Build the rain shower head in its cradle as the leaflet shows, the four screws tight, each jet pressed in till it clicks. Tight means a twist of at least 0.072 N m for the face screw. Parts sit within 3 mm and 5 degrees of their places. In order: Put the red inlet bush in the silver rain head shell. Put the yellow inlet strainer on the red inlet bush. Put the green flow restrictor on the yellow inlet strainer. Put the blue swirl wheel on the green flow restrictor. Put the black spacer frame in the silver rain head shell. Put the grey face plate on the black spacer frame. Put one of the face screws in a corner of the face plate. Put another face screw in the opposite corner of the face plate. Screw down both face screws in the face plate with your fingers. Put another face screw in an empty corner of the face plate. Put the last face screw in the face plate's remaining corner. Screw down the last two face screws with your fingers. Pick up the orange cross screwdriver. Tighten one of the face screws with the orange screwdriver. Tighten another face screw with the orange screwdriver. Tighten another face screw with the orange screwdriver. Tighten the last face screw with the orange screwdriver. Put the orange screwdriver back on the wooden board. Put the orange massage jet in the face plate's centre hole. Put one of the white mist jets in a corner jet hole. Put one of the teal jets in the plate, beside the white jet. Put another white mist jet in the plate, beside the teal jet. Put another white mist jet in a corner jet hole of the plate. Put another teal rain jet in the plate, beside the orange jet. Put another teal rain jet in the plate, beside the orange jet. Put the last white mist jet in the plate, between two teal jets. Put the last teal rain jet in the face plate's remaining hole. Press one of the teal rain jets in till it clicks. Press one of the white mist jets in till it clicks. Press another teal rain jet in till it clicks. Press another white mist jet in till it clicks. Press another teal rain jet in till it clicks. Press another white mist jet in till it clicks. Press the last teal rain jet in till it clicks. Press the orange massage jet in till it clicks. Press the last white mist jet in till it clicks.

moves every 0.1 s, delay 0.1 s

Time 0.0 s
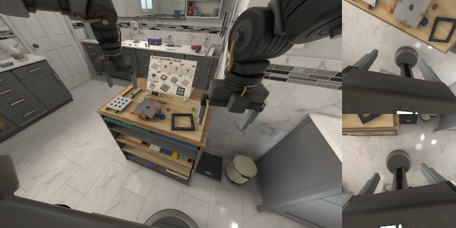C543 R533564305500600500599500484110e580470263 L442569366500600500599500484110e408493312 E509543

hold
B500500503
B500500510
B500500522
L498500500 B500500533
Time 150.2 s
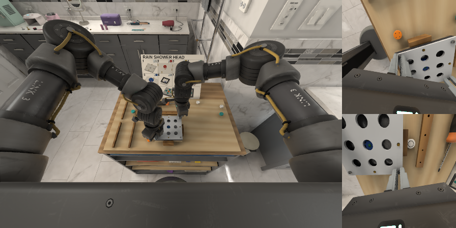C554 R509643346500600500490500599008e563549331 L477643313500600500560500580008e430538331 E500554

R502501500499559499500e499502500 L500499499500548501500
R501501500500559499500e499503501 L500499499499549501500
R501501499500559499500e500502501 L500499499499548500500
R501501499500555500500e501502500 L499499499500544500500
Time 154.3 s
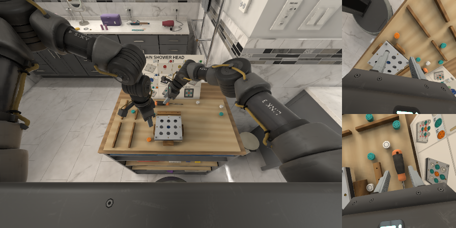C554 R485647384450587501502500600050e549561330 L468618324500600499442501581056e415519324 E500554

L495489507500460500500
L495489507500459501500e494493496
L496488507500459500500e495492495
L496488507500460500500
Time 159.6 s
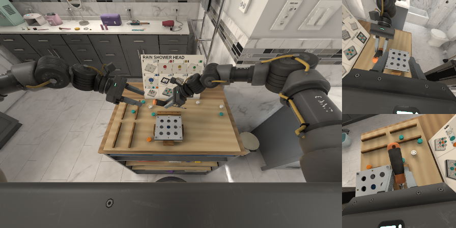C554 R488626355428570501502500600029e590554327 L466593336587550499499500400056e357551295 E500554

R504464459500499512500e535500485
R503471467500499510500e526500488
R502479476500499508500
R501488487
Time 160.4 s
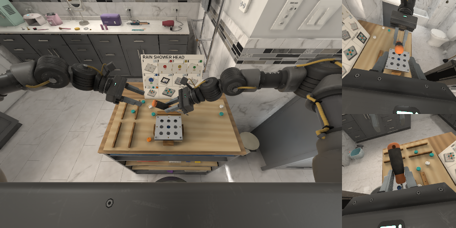C554 R490609336416555501501500600029e607553319 L466593336587550499499500400056e357551295 E500554

L505503500
L515508500
L525514499
L531518499500499501500
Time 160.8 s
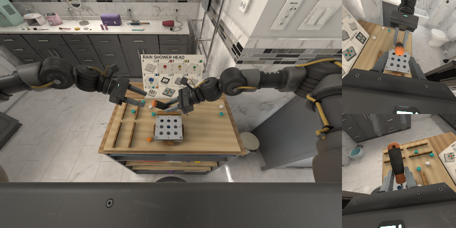C554 R490609336416555501501500600029e607553320 L469595336587550499499500400056e358552297 E500554

L532519499
L528516499
L524513499e517506516
L519511500
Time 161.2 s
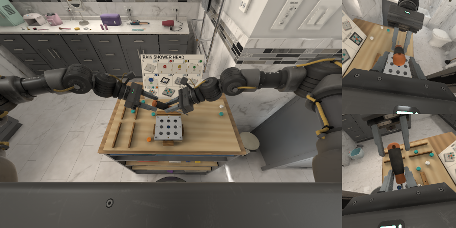C554 R490609336416555501501500600029e607553319 L481602336586551500499500400056e365557305 E500554

L514508500
hold
hold
hold
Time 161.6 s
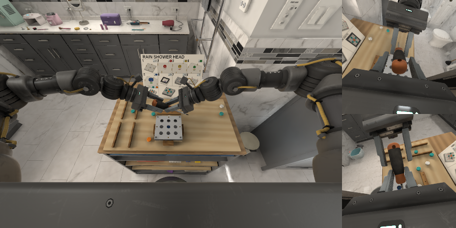C554 R490608336416555501501500600029e607553319 L486604336586551500500500400056e370558309 E500554

hold
L500500500
L501500500500500500460
L501500500500500500460
L500500500500500500460
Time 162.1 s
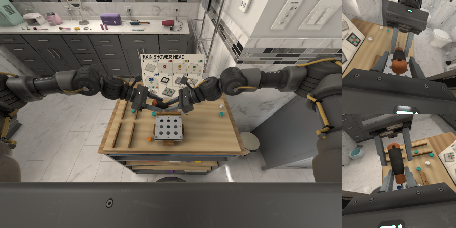C554 R490608336416555501501500600029e607553319 L486604336586551500500500400056e370558309 E500554

L500500499500500500460
L500500499500500500461
hold
hold
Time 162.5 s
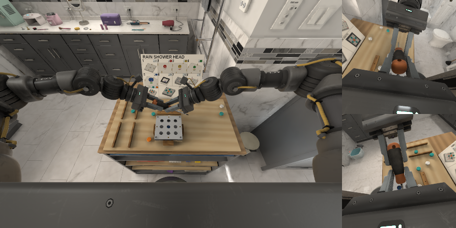C554 R490608336416555501501500600029e607553319 L486604336586551500500500400033e370558309 E500554

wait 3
R500500500500500500540
R500500500500500500540
R500500500500500500540 L500500500
R500500500500500500540
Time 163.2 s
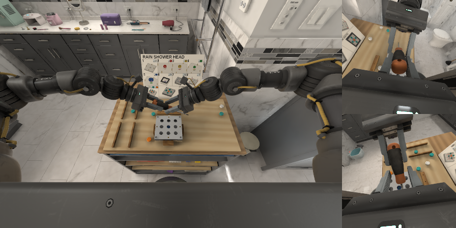C554 R490608336416555501501500600052e607553320 L486605336586551500500500400033e370558309 E500554

R500500500500500500540
R500500499500500500536
hold
hold
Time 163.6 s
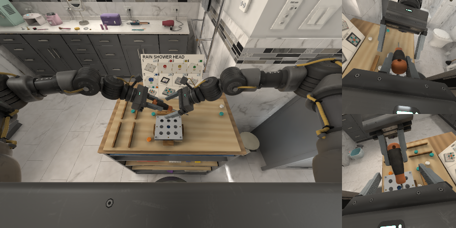C554 R490608336416555501501500600109e607553320 L486605336586551500500500400033e370558309 E500554

hold
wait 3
R507495500
R519487500
R534481499
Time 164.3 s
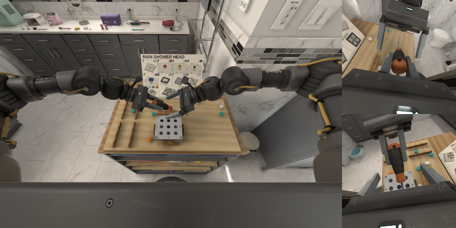C554 R492607336416555501501500600110e608553319 L486605336586551500500500400033e370558309 E500554

R546479498500500498500e537479475
R554485497500500495500e538476471
R558497496499500491500e534477471
R559508495499500488500
